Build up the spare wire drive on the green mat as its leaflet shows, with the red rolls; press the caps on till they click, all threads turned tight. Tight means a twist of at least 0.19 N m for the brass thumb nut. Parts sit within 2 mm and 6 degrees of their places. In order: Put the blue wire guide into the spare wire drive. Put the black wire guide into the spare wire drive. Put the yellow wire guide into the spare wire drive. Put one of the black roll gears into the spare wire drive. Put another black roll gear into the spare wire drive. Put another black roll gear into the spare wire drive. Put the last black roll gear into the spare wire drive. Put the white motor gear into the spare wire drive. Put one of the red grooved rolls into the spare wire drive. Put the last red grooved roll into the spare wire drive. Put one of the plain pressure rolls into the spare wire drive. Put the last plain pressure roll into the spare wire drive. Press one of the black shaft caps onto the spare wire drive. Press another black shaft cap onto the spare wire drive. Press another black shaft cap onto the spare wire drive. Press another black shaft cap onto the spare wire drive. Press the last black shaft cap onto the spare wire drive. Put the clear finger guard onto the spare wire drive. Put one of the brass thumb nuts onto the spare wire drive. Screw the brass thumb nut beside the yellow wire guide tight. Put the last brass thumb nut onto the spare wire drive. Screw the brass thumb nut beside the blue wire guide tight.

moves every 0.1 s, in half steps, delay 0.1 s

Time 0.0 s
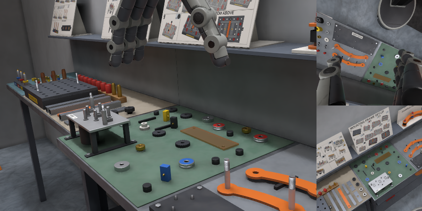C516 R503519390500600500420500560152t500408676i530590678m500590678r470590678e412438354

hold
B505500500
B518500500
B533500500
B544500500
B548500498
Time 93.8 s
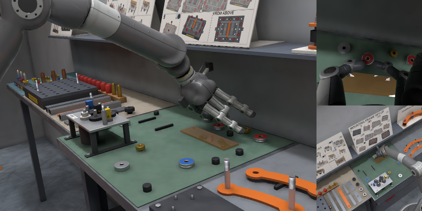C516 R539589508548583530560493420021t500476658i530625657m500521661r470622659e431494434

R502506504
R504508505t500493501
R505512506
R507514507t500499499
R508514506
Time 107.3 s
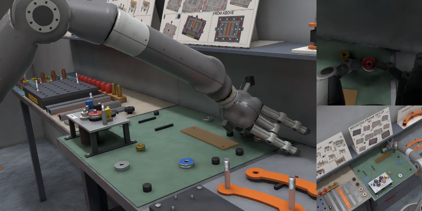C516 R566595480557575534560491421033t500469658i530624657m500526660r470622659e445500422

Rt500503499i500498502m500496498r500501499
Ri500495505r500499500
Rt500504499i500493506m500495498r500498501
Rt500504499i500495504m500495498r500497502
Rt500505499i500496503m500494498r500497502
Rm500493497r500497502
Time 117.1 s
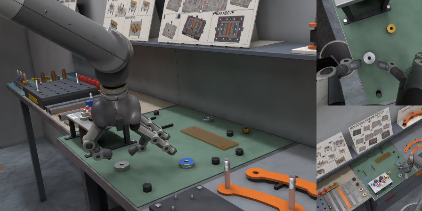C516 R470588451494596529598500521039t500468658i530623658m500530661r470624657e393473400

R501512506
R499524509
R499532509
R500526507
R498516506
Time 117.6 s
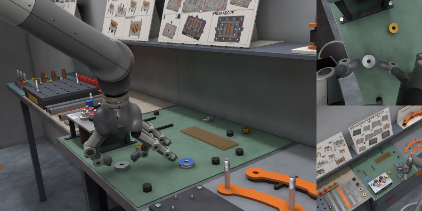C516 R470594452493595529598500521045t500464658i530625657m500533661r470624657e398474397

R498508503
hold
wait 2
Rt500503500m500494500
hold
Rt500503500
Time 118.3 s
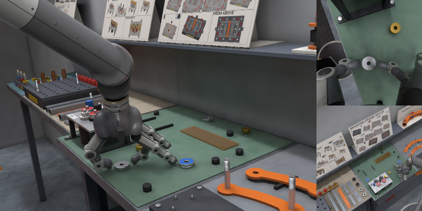C516 R470595453494596529598500521044t500465658i530625657m500532661r470624657e400474396

Rt500506500m500494499
Rt500506500m500494500
Rm500494500
R500500500t500504500m500500499
Rt500502498i500498502m500494497r500498501
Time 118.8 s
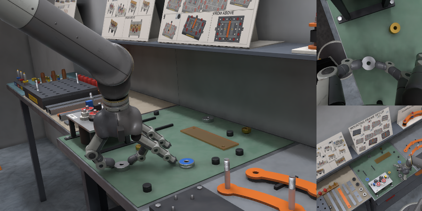C516 R470595453494596529598500521031t500470659i530625657m500525661r470624657e400474396

Rt500505496i500493506m500489494r500493506
Rt500508495m500484493r500493506
Ri500492506m500485493r500492506
R500498500t500510496i500492506m500484494r500492506
R500496500i500492506r500492506
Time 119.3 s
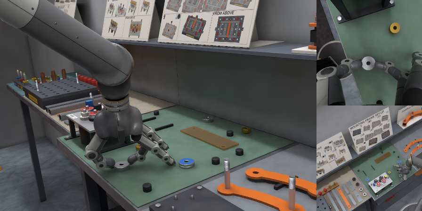C516 R470595453494596529598500521031t500470658i530617663m500524660r470618662e400474396

R498494499i500492505r500492506
R497490500i500492505m500485492r500492505
R499484504i500492505r500492505
R502472511i500492505r500492505
R502460521t500510495i500492505r500492505
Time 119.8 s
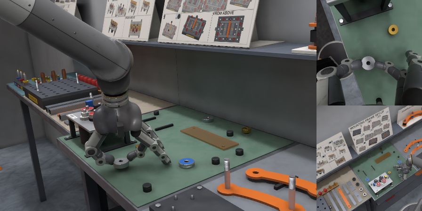C516 R470592453494596529598500521030t500470659i530605671m500524661r470608669e398474398

R502446538i500494503r500492505
R503436554r500492504
R503432564
R502430568500500500500i500498501
R498430570i500497501r500497501
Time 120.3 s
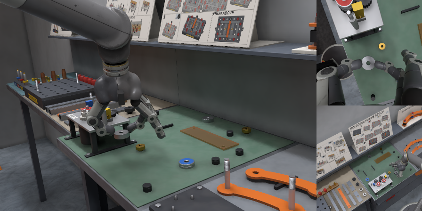C516 R471576467494596529598500521030t500470659i530597675m500524661r470597675e394473402

R494432572499500502500e521504495
R485440575e525504496
R477450580500502500500e522504501
R463468582
R456494581500500500500
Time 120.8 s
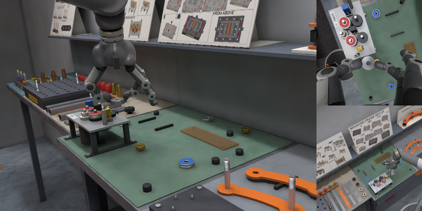C516 R467560488494596528598500520030t500470659i530594676m500524661r470594676e399474402

R458514571500500500500
R464526556
R475526534
R488522516
R498514506
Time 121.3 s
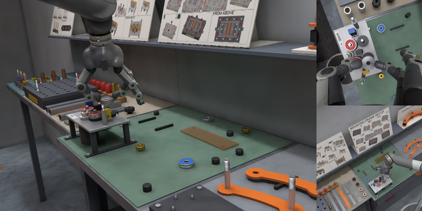C516 R457564503494596527598501520030t500470659i530594676m500524661r470594676e406476405

R498506503
hold
hold
hold
hold
R501502498
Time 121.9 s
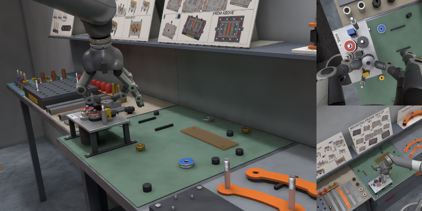C516 R457566503494596527598500520030t500470659i530594676m500524661r470594676e407476405

R503504500
R503508500
R500512500
R498516499
R500516500
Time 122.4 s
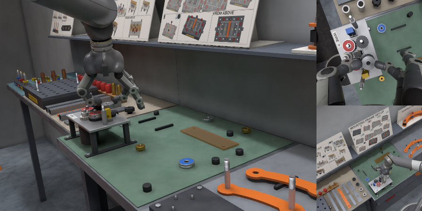C516 R457568503494596528598500520030t500470659i530594676m500524661r470594676e408476405

R501510498
hold
hold
R501500498t500508497m500489495
Rt500503499m500496499
Rt500499500m500501500
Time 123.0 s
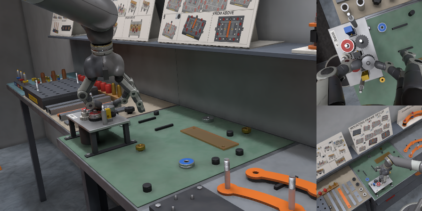C516 R457570503494596528598500520030t500470659i530594676m500523661r470594676e409477405

Rt500498500m500502500
Rt500496500m500504500
Rt500496500i500510495m500507500r500510495
Rt500499499i500517491m500505499r500519489
Ri500517491r500520488
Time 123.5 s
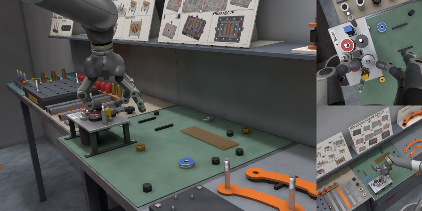C516 R458570503494596527598500520038t500467659i530599674m500528661r470599674e409477405

R499498502i500516489r500519487
R500492500500502500500i500514489r500513491
R504484501500504500500i500511491r500508494
R514478505503510500500r500504497
R526480509506518499500i500504497
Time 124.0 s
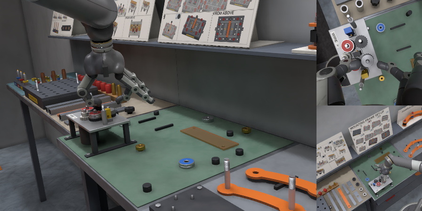C516 R458567503495596528599500517039t500467658i530622659m500530660r470623658e408476405

R539488511508524499500r500502498e512504497
R548498515508528499500
R554510517511530498500
R555516520512532497500
R558524520511532495500r500503497
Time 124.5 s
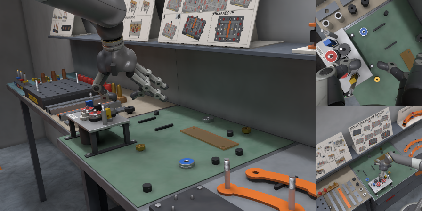C516 R471567507504593536600499492039t500467658i530625657m500530660r470622659e411478405

R563532519512532494500
R566540521513532492500
R570546523511532491500
R573552526511532491500
R576554528513532489500
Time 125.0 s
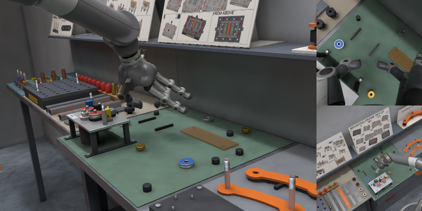C516 R489577513520589541593496462039t500467658i530625657m500530660r470622659e420481409

R576552528511532488500
R573548528509530487500
R572536527508530489500
R568526525508532489500
R566514525507534487500
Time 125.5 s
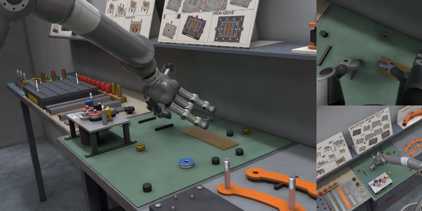C516 R511590521539583540577494437039t500467658i530625657m500530660r470622659e428488422

R560506526505534489500e493520567
R558498525505532489500
R556494521504532488500
R544492522503528490500
R534490517501522491500
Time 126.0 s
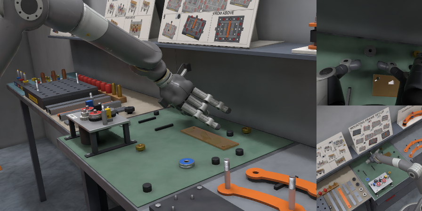C516 R527591527556577529554492417039t500467658i530625657m500530660r470622659e428494439

R526494509500514493500
R514500505501508496500
hold
hold
R500500500
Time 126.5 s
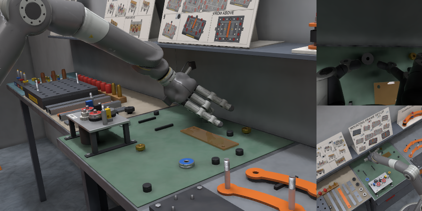C516 R532590529561575524546491412039t500467658i530625657m500530660r470622659e427498447

hold
hold
R500500500500502500500
hold
R500500500
R500500500t500497500m500503500
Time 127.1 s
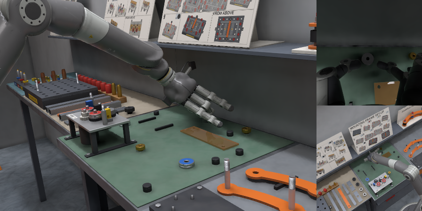C516 R532590529562575524545491411039t500467658i530625657m500530660r470622659e426498447

R502504504
R507510507m500503500
R513520509
R517524510
R517520507
R512512504
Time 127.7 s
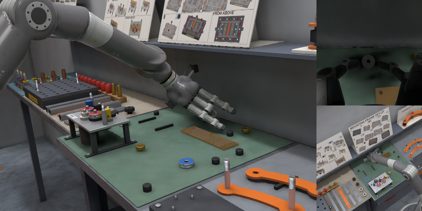C516 R534594531562575524545491411045t500465658i530625657m500533660r470622659e429501450

R504506501
hold
hold
hold
Rt500503500m500495500r500502498
hold
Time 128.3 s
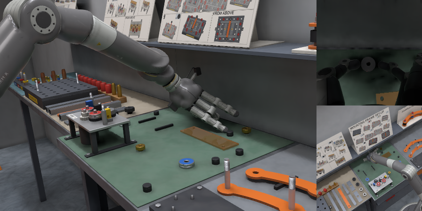C516 R536595531562575524545491411045t500465658i530625657m500533660r470622659e430503451

Rm500495500
Rt500506500m500495500
Rm500495500
Rt500500501m500495500
Rt500498500m500499500
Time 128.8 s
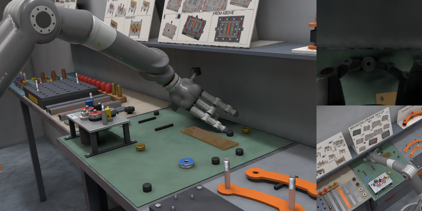C516 R536595531562575524545491411033t500470658i530625657m500526660r470622659e430503451

Rt500502499i500499501m500495498r500501499
Rt500504498i500495504m500494497r500498501
Rt500503499i500494505m500496498r500497502
R500500503t500504499i500495504m500494498r500497502
R500498503t500505499i500493505m500493498r500497502
R500498503i500493505m500492497r500498502
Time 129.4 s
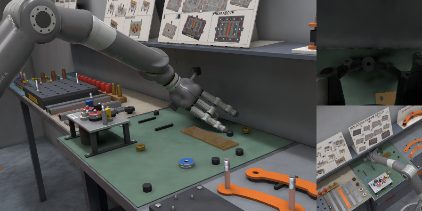C516 R536595531562575523545490411031t500470658i530619661m500525660r470619662e430503451

R499496504t500506498i500492505m500491496r500498502
R496490502502498501500t500507498i500492505m500490496r500498502
R492484497502496501500t500507497i500493505m500489495r500497502
R481480486503492500500
R462480477500484500500t500507497i500493504m500488495r500496503
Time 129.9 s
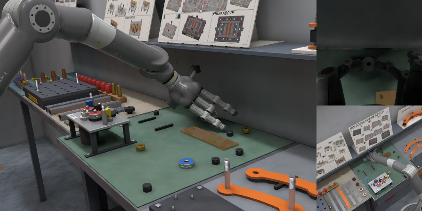C516 R535593531561575524546491412031t500470658i530608669m500524660r470615665e430502450

R439478468500476500500i500493504m500489495r500493505
R421478460502470501500i500494503m500488495r500492505
R411480455500466503500t500508497i500494503m500487494r500496502
R407482457500464503500t500509496i500495502m500485493r500497502
R414482462500466503500t500510495i500495502m500484492r500495503
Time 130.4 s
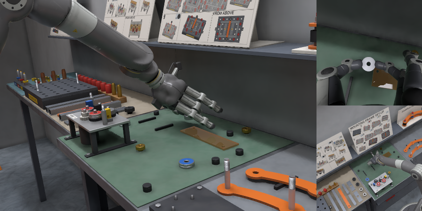C516 R518588522554575538565491425031t500470658i530600674m500524660r470606671e421488433

R425480470499470504500e481472424
R433480476499474504500r500498501e481480437
R435478480499474504500r500499501e484484441
R436472483499474504500e482484443
R437466489501474506500e476486451
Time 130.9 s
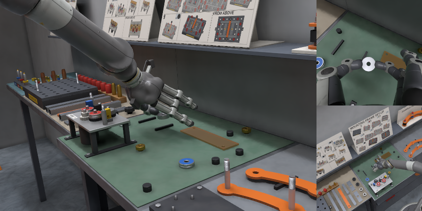C516 R497582514541575551583492445031t500470658i530595676m500524660r470603673e414480413

R429460495501472506500r500502498e465486460
R417450502501468506500r500504497e450484471
R409448506500466507500r500502498e443484483
R407450512500464507500r500497501
R406460513501464506500
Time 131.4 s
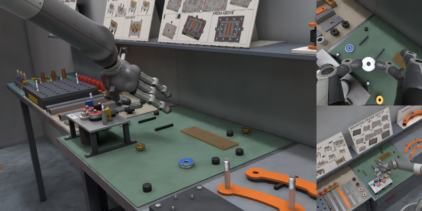C516 R475571513523577560595495470031t500470658i530595676m500524660r470605672e401475404

R406466513499464504500r500494503
R416478513499468504500r500494503
R432490512499472504500
R454502506499480504500
R475508504500490503500
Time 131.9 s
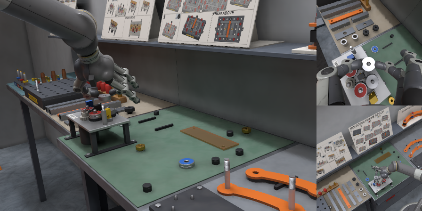C516 R452564516503578563600497499031t500470658i530595676m500524660r470597676e385473408

R489508502500496503500
R494502501500498503500
hold
hold
R500500500
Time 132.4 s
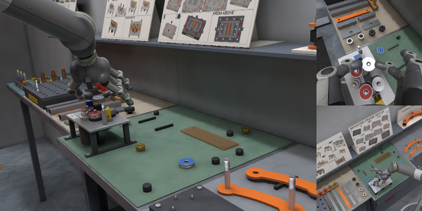C516 R448565517499578563600499504031t500470658i530595676m500524660r470596676e386473408

hold
hold
R502500501
R503504500
R503508500
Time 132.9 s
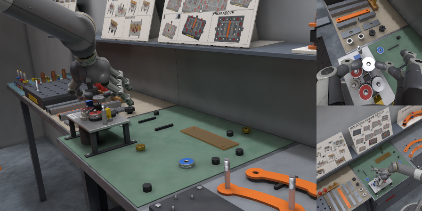C516 R449566517499578563600499504031t500470658i530595676m500524660r470596676e387473408

R500510500
R500514500
R500516500
R500512500
hold
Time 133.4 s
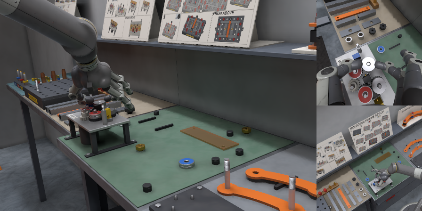C516 R449570517499578563600499504030t500470658i530595676m500524660r470596676e391473406

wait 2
Rt500505498m500492497
Rt500501500m500499500
Rt500498500m500502500
Rt500497500m500503500
Rt500495500i500502499m500506500r500502499
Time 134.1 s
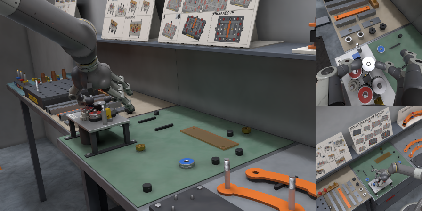C516 R449570517499578563600499504031t500470659i530595676m500524661r470596676e391473406

Rt500498500i500515492r500515492
Ri500520489r500517490
Ri500520488r500516490
Ri500516489r500514490
Ri500510492r500512491
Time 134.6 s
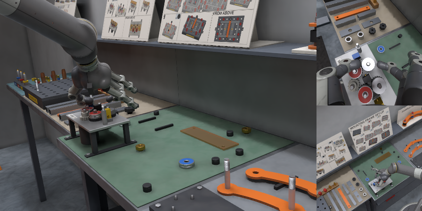C516 R449570517499578563600499504040t500467658i530613666m500530661r470612667e391473406

R502496501i500506494r500508493
R502488501i500503497r500504496
R511478505498502499500r500503497
R526472512496504499500i500502499
R542480521494508501500
